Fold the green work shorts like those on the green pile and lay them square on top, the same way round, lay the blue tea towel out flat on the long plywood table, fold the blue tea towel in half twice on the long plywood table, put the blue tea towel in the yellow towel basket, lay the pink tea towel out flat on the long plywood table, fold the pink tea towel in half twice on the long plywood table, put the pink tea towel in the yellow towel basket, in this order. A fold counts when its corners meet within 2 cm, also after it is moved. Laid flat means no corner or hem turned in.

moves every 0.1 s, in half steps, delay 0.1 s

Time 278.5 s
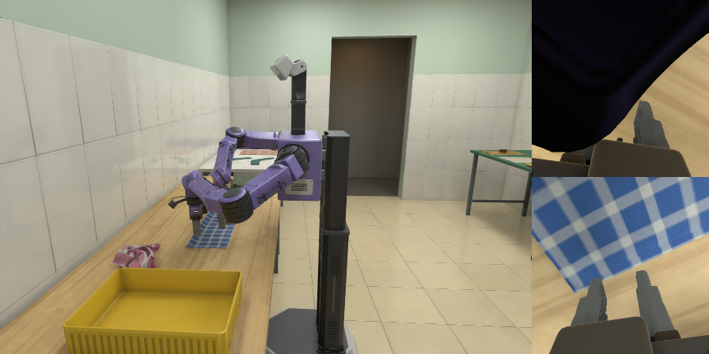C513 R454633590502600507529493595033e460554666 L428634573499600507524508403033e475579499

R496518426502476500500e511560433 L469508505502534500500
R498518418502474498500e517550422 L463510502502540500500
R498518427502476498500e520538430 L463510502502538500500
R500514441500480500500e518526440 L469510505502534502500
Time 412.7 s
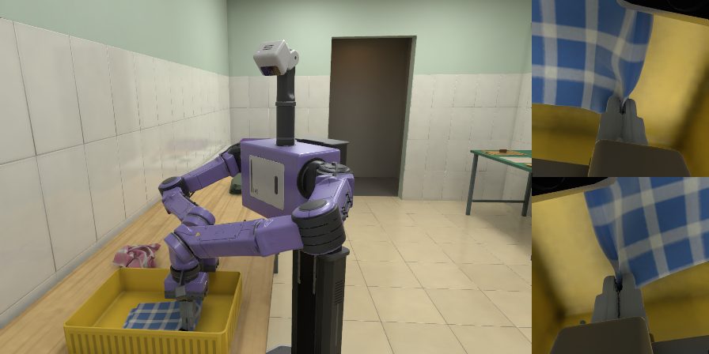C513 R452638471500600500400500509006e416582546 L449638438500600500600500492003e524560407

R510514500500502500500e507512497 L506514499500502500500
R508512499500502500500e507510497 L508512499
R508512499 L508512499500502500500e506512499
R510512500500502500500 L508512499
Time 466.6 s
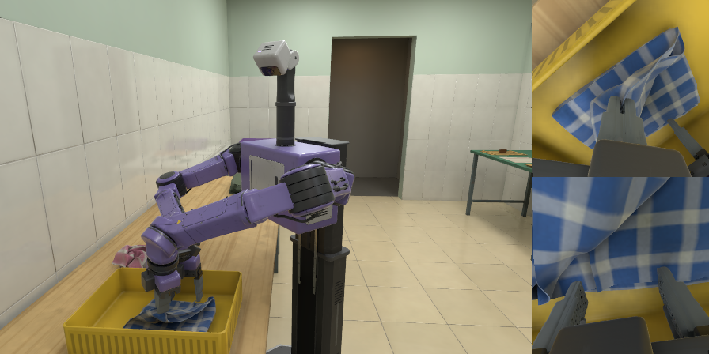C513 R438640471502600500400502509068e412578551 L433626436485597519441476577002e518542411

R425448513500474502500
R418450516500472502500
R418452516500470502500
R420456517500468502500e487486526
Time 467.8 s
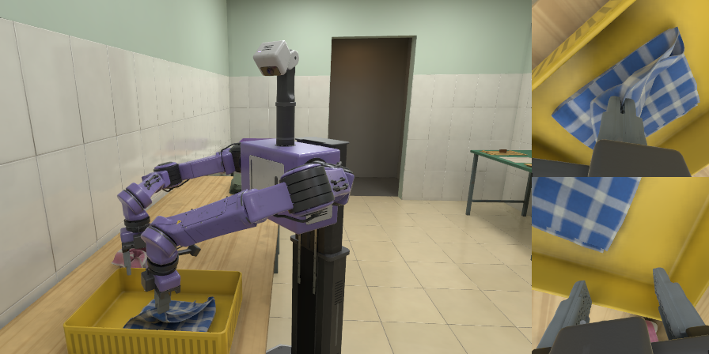C513 R406622479501600500409501458065e406571563 L433626436485597519441476577002e518542411

hold
hold
R500500502
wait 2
R499498504 L500498502
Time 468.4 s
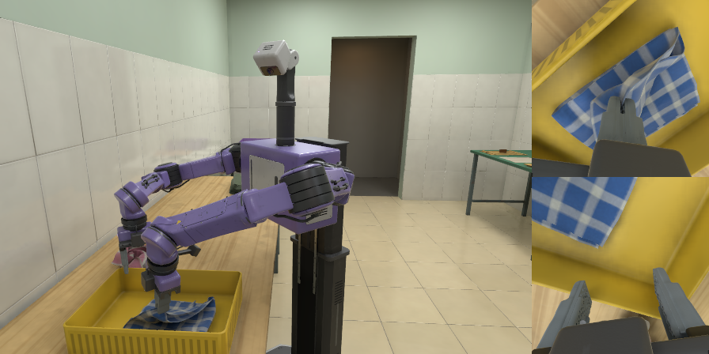C513 R405621479501600500410501456065e406571563 L433626436485597519441476577002e518542411

R497494508 L499496504
R495490515 L499494508498498498500
R492484523500500502497 L498492514497496495500
R488480534 L494488521495494495500
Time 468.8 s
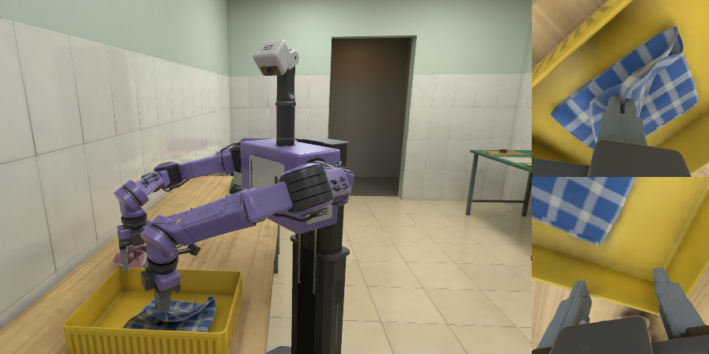C513 R404621480501600500410501456064e406571564 L433625437486597519440476577002e518541411

R484474544 L493486527493494493500
R483470554 L490484533493492493500
R482466560502500500496e492486558 L489486539491492490500
R481466564 L487488542491492490500
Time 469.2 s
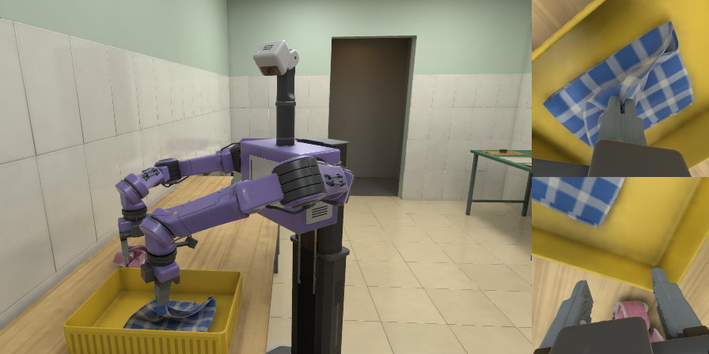C513 R402617487500600499410500456058e404568570 L432623441489598515437481575002e514538413

R483468566502500500497 L486490544491490490500
R483472566 L484494546491488490500e455480535
R484474568 L484496548490484490500e453482539
R486476569 L481500552488480488500e446486545
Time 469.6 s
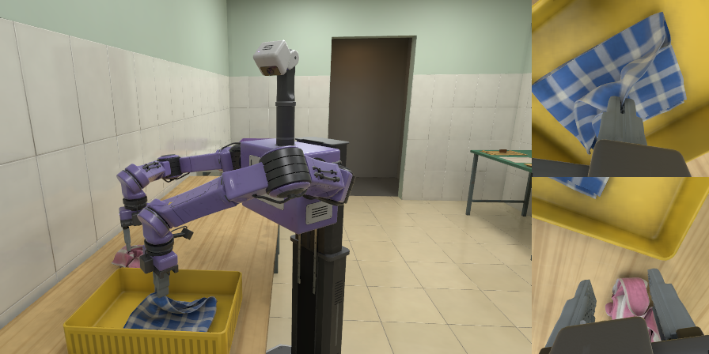C513 R399611499500600500410500456055e404565582 L430622449494599509431489572002e506534420

R486478571500500500496 L480504557488476488500
R488480571 L477508561488474488500
R488482571500500500497 L475512563488472488500
R488484569 L475514561488472488500
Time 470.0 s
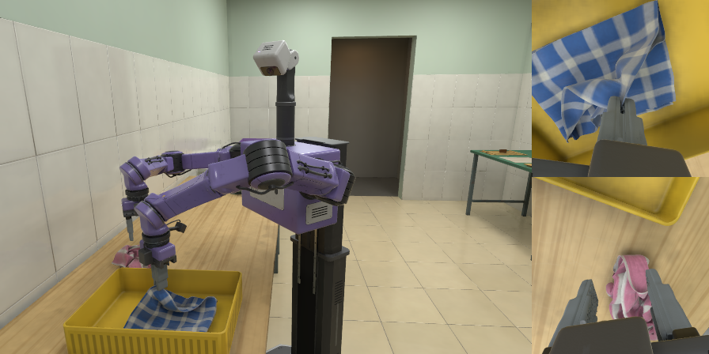C513 R397608508500600500410499456048e404564590 L427623457499600503423497564002e499532426

R489486565e514494559 L476516559486472489500
R492486559e514496549 L479516553488472488500
R493488554e515500545 L482518548490472488500
R494488548 L482520544494472489500
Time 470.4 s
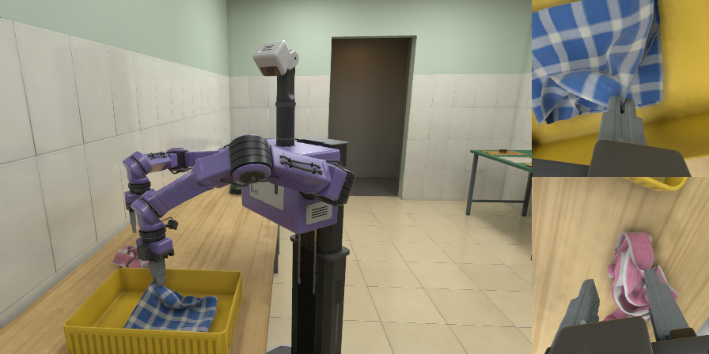C513 R395606519499600500410499456048e407562602 L423626466507600496413508549002e488532439

R495490544 L485524540496474489500
R495492542 L486530536496476489500
R495492540 L486534534498476489500
R496492538 L488538533498476487500e469546539
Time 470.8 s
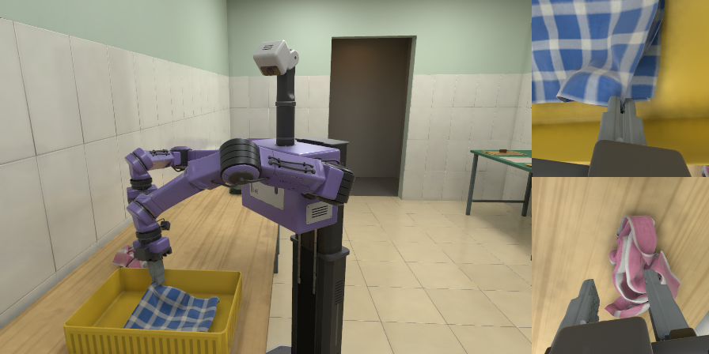C513 R395605525500600500410499456048e409562606 L421629472513599495409514538002e483535445

R496492534 L489538531498476487500e474548536
R497494530 L491540527498478489500
R498494524 L492538521499480492500
R497496520 L493534515499482492500
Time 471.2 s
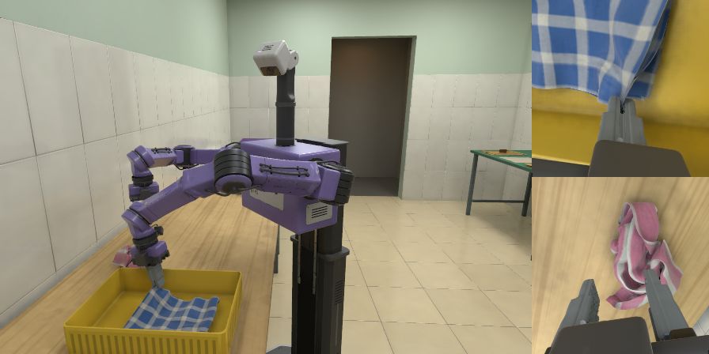C513 R394604530499600500410499456048e411561611 L419635476520598496406520526002e478542452

R498498514 L494528511499486494500
R498498510 L496522510499490496500
L497516506500492498500
L500510502500496498500
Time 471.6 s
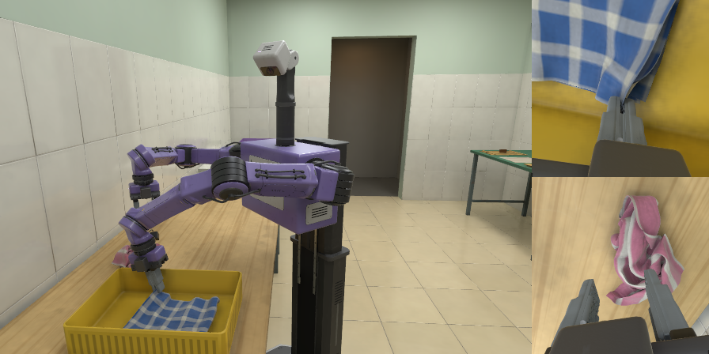C513 R393603533500600500410500456048e412560614 L418640478523597498405523519002e476547455

L500504500
R502500500
hold
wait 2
L500504500
